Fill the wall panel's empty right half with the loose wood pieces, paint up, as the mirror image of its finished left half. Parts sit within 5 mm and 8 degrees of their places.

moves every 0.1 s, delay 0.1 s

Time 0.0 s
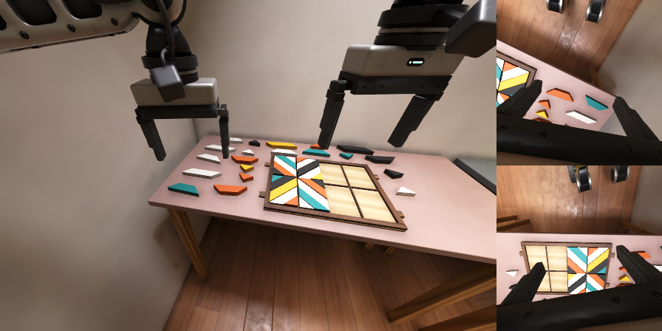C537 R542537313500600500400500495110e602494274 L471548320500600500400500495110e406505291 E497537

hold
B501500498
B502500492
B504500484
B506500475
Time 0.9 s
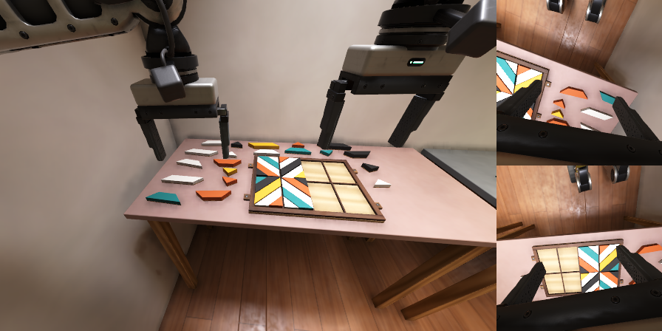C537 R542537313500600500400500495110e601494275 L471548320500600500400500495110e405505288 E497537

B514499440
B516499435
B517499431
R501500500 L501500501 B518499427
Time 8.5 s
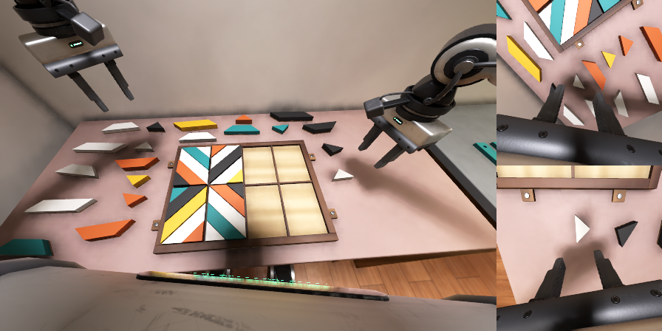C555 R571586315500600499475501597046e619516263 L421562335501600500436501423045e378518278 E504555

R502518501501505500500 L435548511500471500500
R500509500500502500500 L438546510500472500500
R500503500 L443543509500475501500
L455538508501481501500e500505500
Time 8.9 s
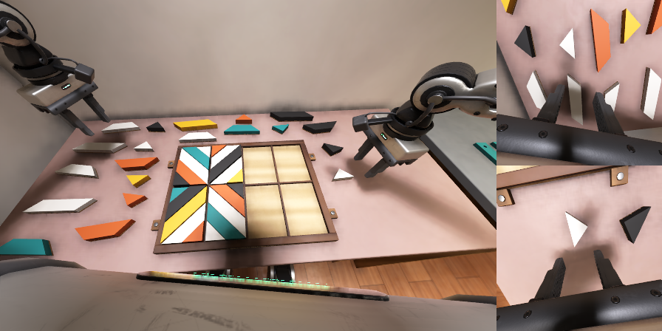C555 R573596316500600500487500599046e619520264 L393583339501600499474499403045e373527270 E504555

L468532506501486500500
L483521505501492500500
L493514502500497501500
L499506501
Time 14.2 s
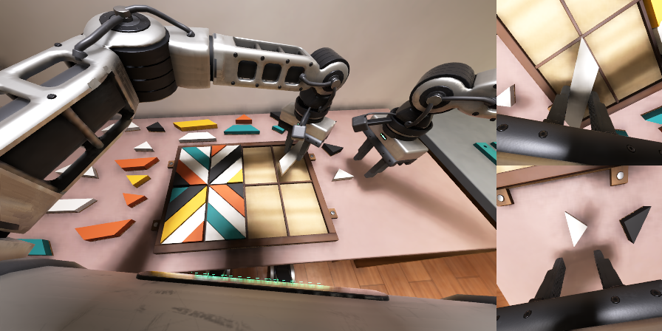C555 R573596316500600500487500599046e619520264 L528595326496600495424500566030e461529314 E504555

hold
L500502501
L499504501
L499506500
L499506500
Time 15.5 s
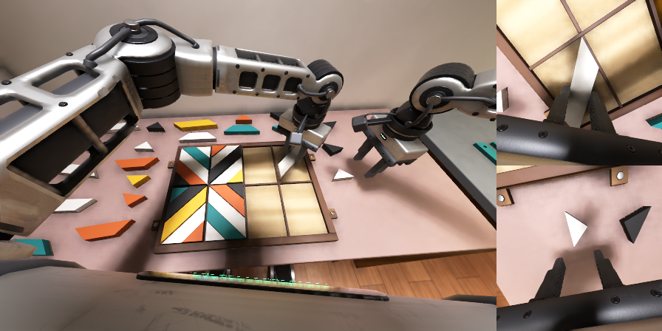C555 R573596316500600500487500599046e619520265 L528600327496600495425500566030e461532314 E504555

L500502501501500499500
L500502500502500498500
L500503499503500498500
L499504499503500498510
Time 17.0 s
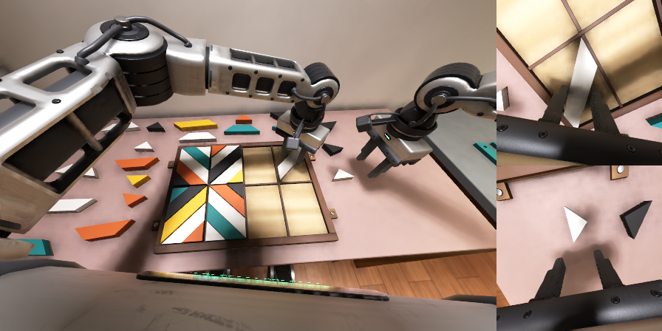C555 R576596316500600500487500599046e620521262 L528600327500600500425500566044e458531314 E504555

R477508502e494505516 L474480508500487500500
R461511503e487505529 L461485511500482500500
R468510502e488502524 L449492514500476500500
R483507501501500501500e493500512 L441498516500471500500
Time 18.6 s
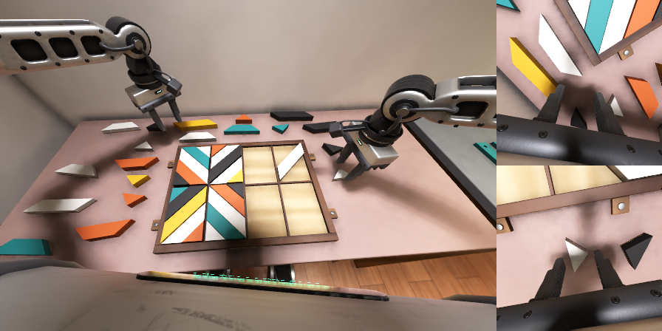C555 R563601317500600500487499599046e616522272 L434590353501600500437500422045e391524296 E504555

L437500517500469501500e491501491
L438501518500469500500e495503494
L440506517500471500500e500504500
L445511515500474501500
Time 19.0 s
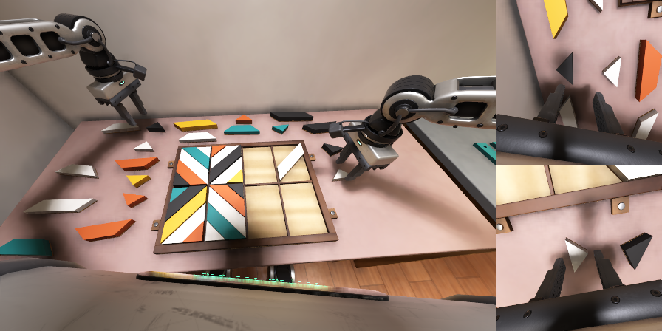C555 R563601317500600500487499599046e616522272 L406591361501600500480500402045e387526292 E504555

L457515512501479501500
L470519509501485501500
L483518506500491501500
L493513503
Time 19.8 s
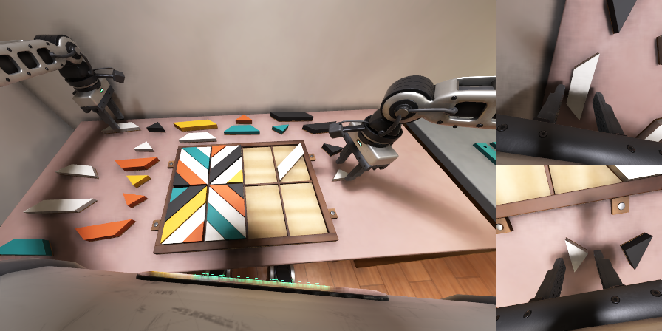C555 R563601317500600500487500599046e616522272 L384601366500600500516500401045e390532296 E504555

L500504500
L500509500
L501510500
L501508500
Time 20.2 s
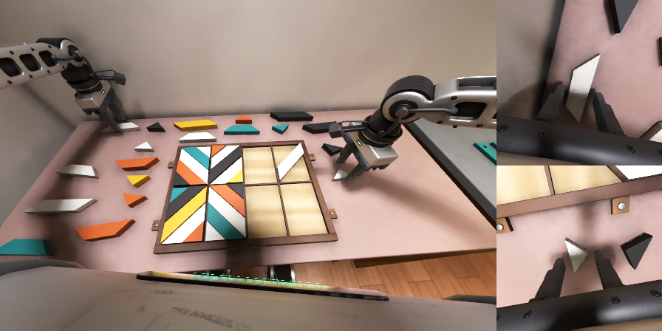C555 R563601317500600500487500599046e616522272 L385603366500600500516500401045e390533296 E504555

hold
hold
L500500501500500500460
L500500501500500500460
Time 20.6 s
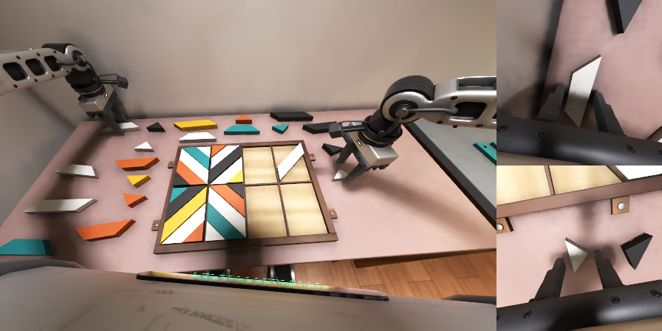C555 R563601317500600500487500599046e616522272 L385605366500600500516500401045e390533296 E504555

L500500500500500500460
L500500499500500500490
L500500500500500500490
L500500500500500500490
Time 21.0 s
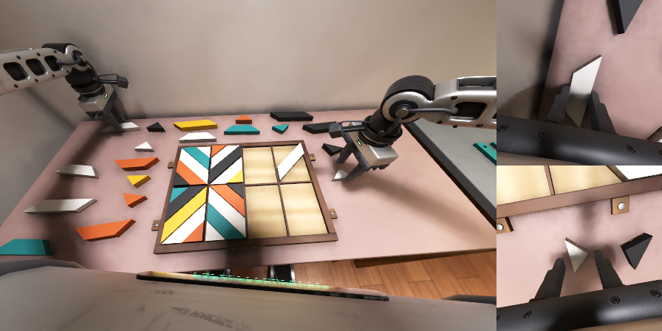C555 R563601317500600500487500599046e616522272 L385605366500600500516500401030e390533296 E504555

hold
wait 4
L500491500
L500481500
L503472499500498500500
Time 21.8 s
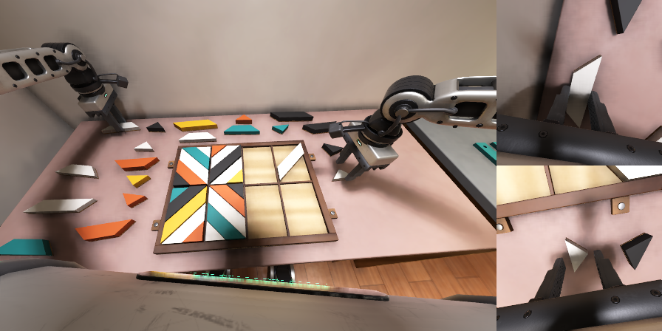C555 R564601316500600500487500599046e616522272 L385602366500600500516500401030e390532295 E504555

L509467496499495500500
L521470491499489500500
L533478486500482500500
L547488481500474500500
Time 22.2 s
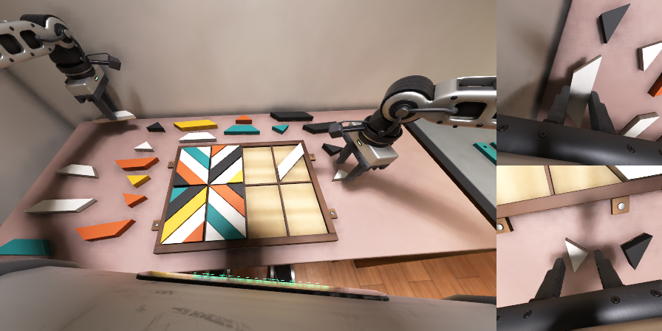C555 R563601317500600500487500599046e616522272 L389591364500600500525500403030e387527293 E504555

L558496476500468500500
L565500474500465500500e499491497
L567501473499464499500
L568500472499464499500
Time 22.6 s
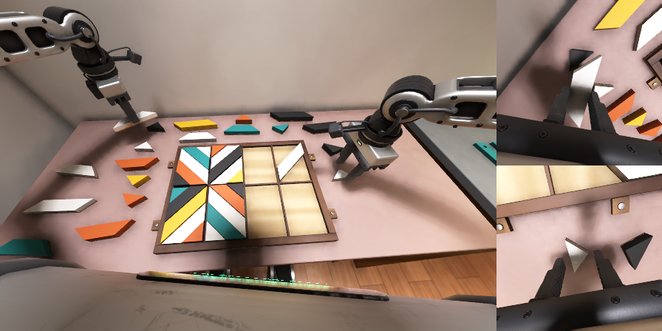C555 R564601317500600500487500599046e616522272 L413587355499600501564501424030e384523289 E504555

L567500472500463499500
L568500473500463499500
L568500473500463499500e527489523
L568501472499463500500
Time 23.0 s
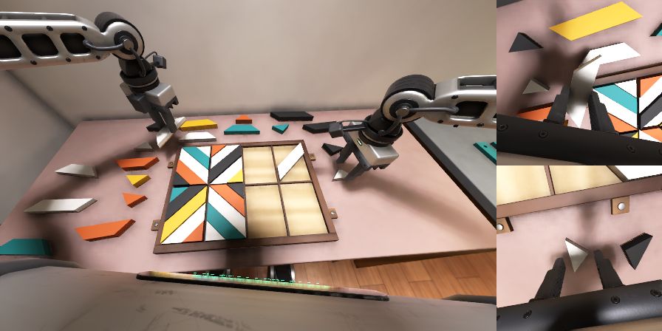C555 R563601317500600500487500599046e616522272 L443587343500600501595500468030e390520295 E504555

L567500472499463500500
L566500473500463499500
L566501474500464499500
L563505474500465500500e553493521
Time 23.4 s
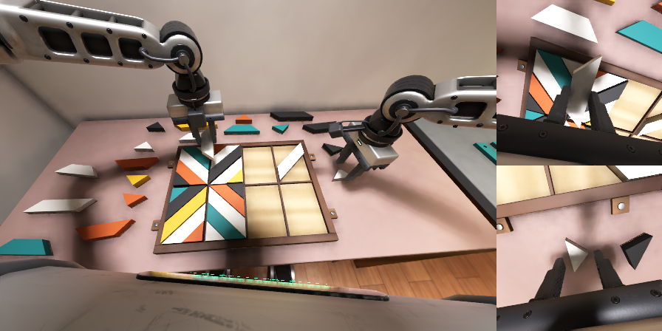C555 R563601316500600500487500599046e616522272 L472587330500600500597500523030e407516306 E504555

L558509476500468500500
L546513481500474499500
L533516487500481499500
L519515493500489499500
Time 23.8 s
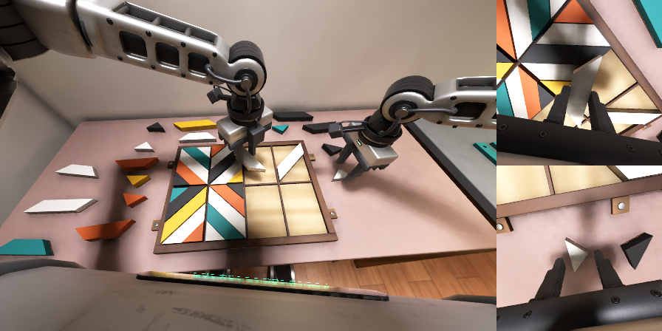C555 R563601317500600500487500599046e615522272 L497591320499600500577501564030e429515313 E504555

L508511497500495500500
L501506500
hold
L500500500
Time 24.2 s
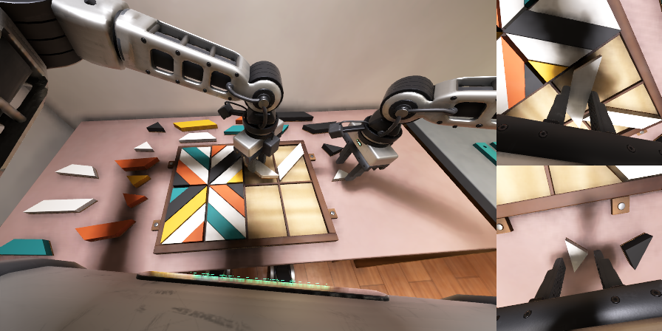C555 R563601316500600500487500599046e616522272 L502596318500600500570500572030e434518315 E504555

hold
L500500500
R500502500 L500501501
R499504500 L500503501
R499505500 L500505501
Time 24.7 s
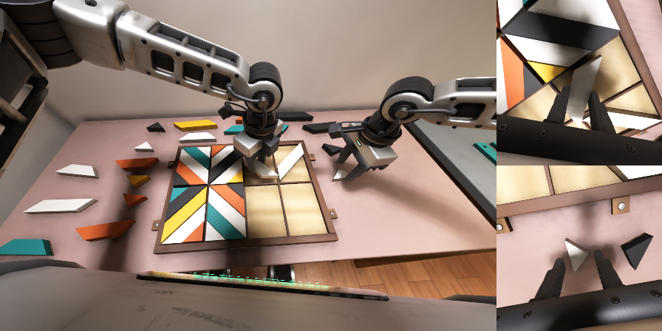C555 R563602317500600501487499599046e615523272 L502597318500600500570500572030e435518315 E504555

R500505500 L500506500
R500505500499501500500 L500506500
R500505499 L500505500
R500504500500500500500 L500505500
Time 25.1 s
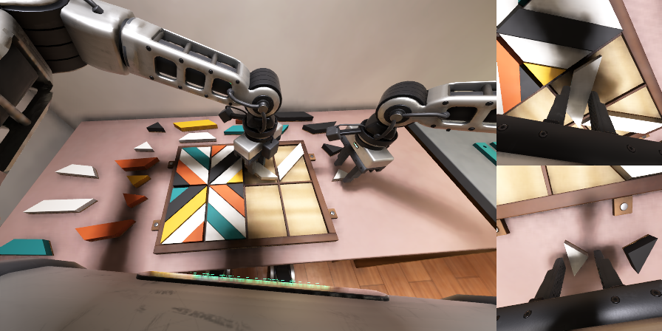C555 R563604317500600500488500599046e615523273 L502599318500600500570500572030e435519315 E504555

R500503500500500500460 L500505500
R500502500500500500460 L500504500
R500501500500500500470 L500504500
L500503499500498500500
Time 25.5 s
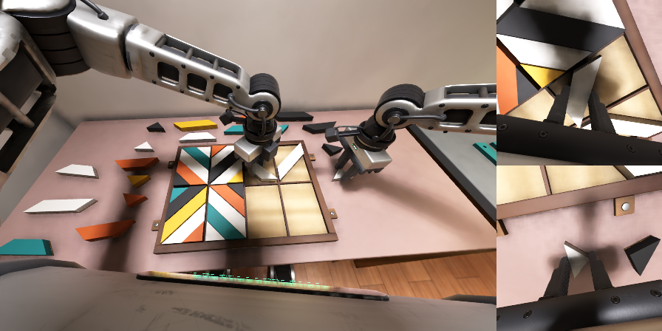C555 R563605317500600500488500599029e615524273 L502601318500600500570500572030e435521315 E504555

L500503498500497500500
L500502497500497500500
L499502497500497500510
L499501498500498500507
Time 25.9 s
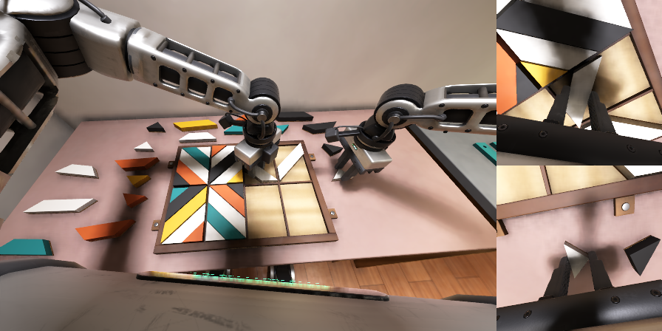C555 R563605317500600500488500599029e615524273 L502603317500600500566500575039e435521315 E504555

hold
hold
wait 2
R500494500 L500494500
R499485500 L499487500500500500508
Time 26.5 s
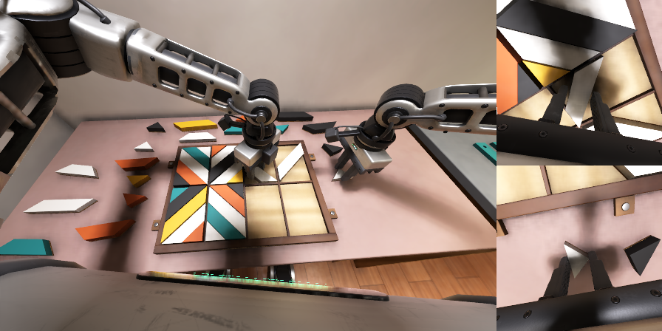C555 R563605316500600500488500599029e615523273 L502602317500600500566500575037e435521315 E504555

R496476502500498500500 L493481500500499500500
R491471505500495500500 L485478500500498500500
R480474511500490499500 L471480501500496500500
R467481518500485499500e476487529 L458485501500494500500
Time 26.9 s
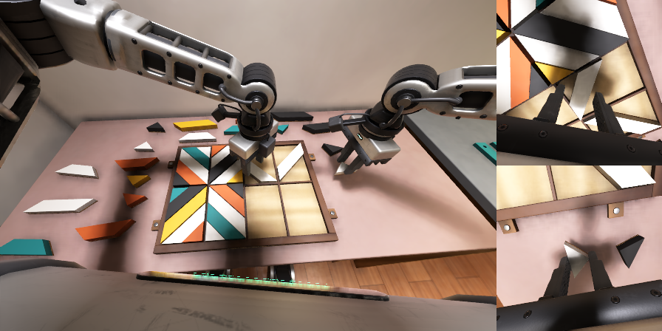C555 R560594318500600500482500598029e613519275 L497594317500600500564500577045e427515313 E504555

R452490526500478500500e463488540 L444492502500492500500e446491481
R442497531500473500500 L434498502500491500500e438495473
R439503532500471500500 L430500501500491500500
R443506530500473501500 L429500501499491500500
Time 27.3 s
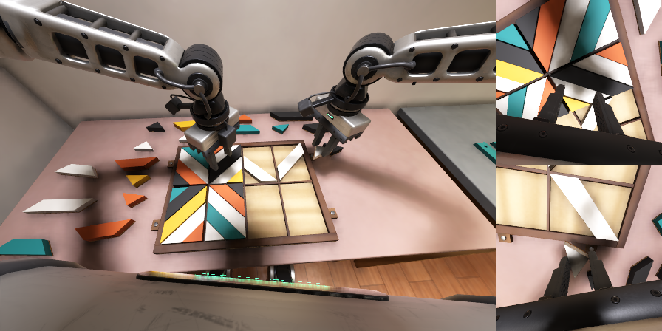C555 R539590330501600499449501586029e593516294 L472591318500600501554499584045e401514302 E504555

R454510525501478501500 L430500502499491501500
R467512518501484501500 L430501502500490501500
R482511510501491501500 L429500502500490501500e457515446
R493507505 L429500501500491501500e465516445
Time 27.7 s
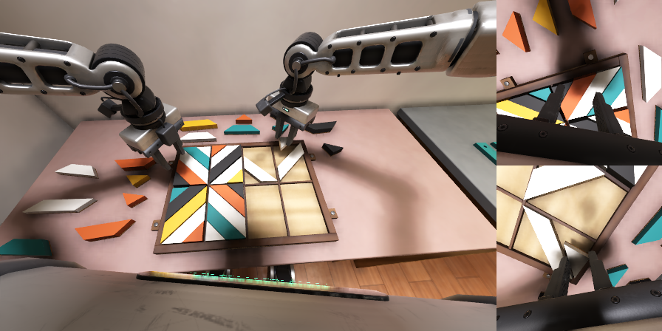C555 R521594339500600499427501568029e580520302 L445591319501600500543499590045e383518285 E504555

R499504502500499500500 L429500502500491501500
L428501503500490501500
R500500500 L428500503500490501500
L429501502500491501500
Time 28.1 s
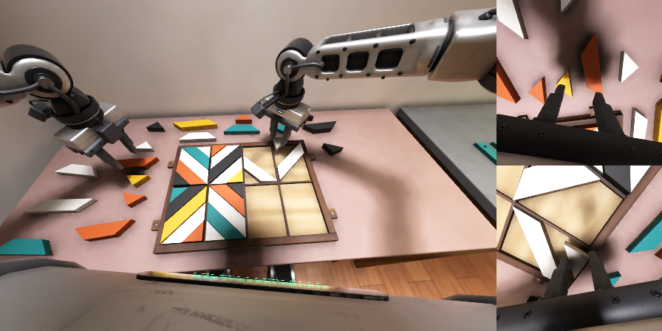C555 R519596340500600500425500566029e578522303 L414591319501600500529499596045e370527262 E504555

L432505502500491501500
L437510502499491501500
L449515502499493501500
L463519502500495501500
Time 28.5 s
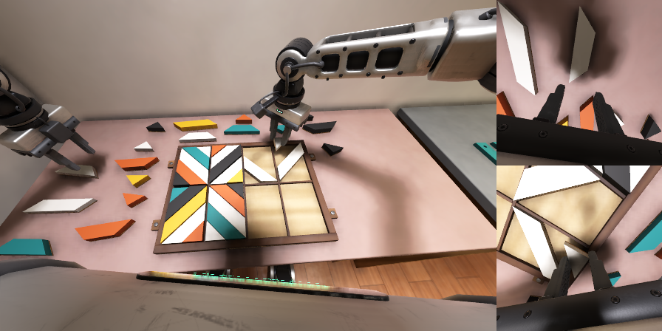C555 R519596340500600500425500566029e578522303 L385593320501600500516500599045e367533250 E504555

L478517502
L490513501
L497507500
hold
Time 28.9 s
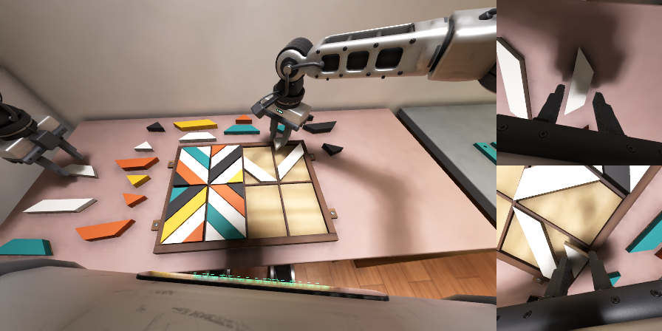C555 R519596340500600500425500566029e578522303 L374600320501600500511500599045e367533249 E504555

hold
L500500501
R501502499 L500502501
R501504498500501500500 L500504501
R501506499 L499505500
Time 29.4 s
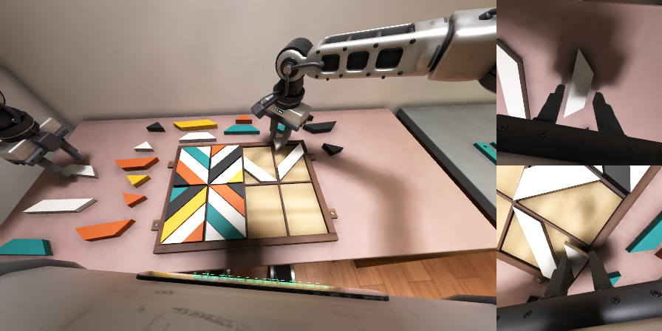C555 R520596340500600500425500566029e578522303 L374601320500600500512500599045e367533249 E504555

R500506500 L499505500
R500505500 L499505500
R500505500 L500505501
R500506500 L500504500
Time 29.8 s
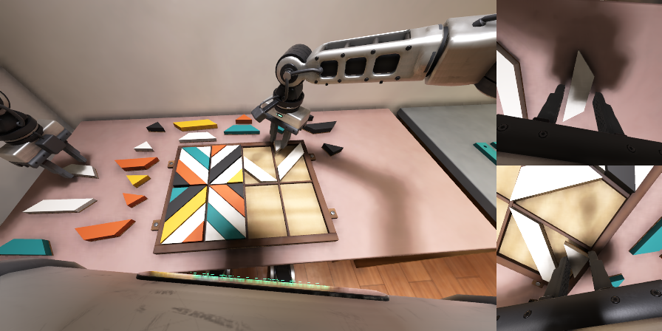C555 R520599340500600500425500566029e578523303 L373603320500600500511500599045e367533250 E504555

R500506500 L500503500500500500460
R500505500 L500502500500500500460
R499505501 L500501500500500500467
R498504501
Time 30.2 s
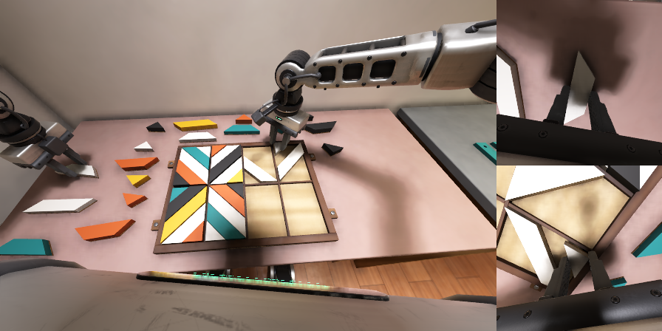C555 R520601340500600500425500567029e578525304 L373605320500600500512500599030e367533250 E504555

R498503501501500500510
R499501501501500500508
hold
hold
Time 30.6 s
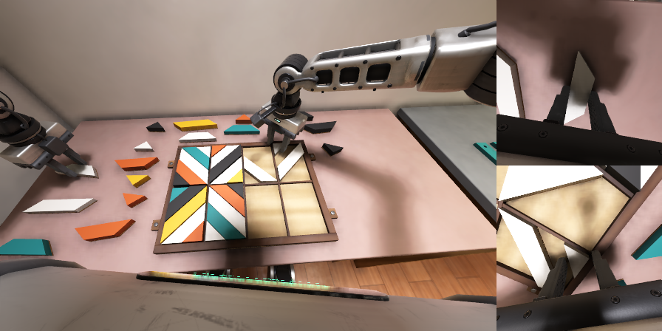C555 R519602340500600500425500566039e577525304 L373605320500600500512500599030e367533250 E504555

hold
hold
R500496501 L500492500
R500492501500501500508 L501482500
R498488503500505500500 L504471500500502500500
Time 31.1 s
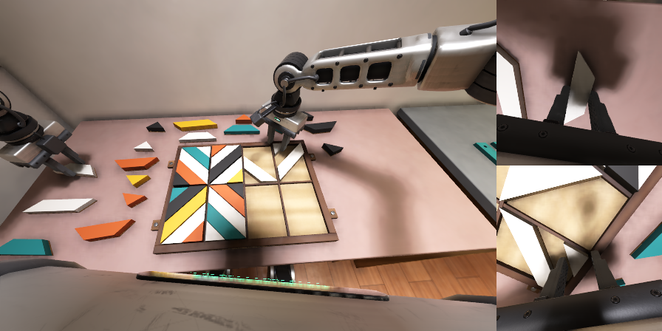C555 R519601340500600500425500567038e577525304 L373602320500600500511500599030e367533250 E504555

R495486506499510500500 L509466499500506500500
R489487513500519500500 L520470498500514500500
R484490519500528500500 L532478497500522500500
R479495524500535500500e469500508 L546489495500532500500
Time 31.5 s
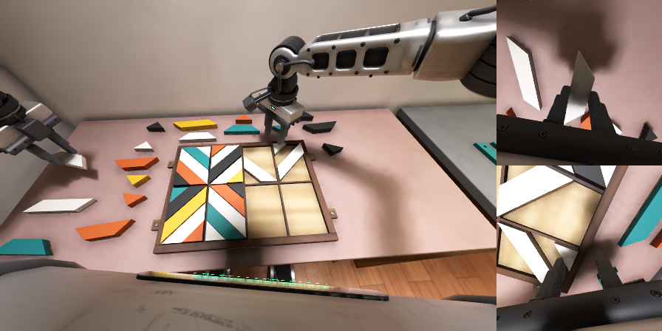C555 R516595345500600500442500581045e574522305 L380589319500600500527500596030e367533248 E504555

R478500526500538500500e465501507 L556497493500539500500
R482502522500533500500 L562500492499543500500
R487502516500524500500 L564500491499545499500
R493503509501514500500 L565500490500545499500
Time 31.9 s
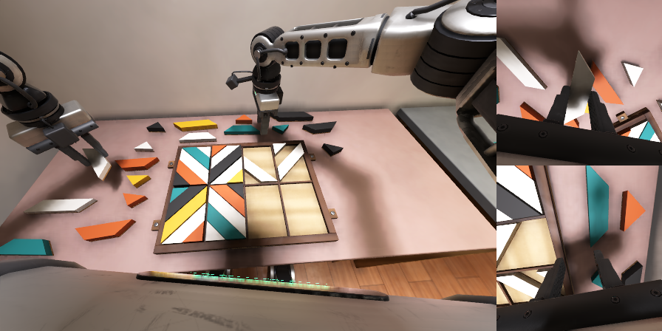C555 R507595355500600499490501599045e560524308 L405587316499600500577501564030e368531253 E504555

R497502504501506500500 L565501489500545499500e510482535
L565501488500545499500
L564499488500545499500
L565500487499545499500
